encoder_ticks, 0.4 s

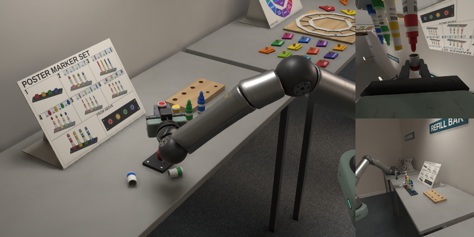R joints -27 53 -19 80 -77 81 -50, 684 -55 970, 23 -97 -1, 97 23 -1, 25. Torso joints 430. Base. Camera 529 1259 1712, 7 -86 -51, -100 -7 -1
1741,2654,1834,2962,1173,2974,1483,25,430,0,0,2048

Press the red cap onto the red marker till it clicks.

1741,2665,1836,2960,1176,2973,1491,0,430,0,0,2048
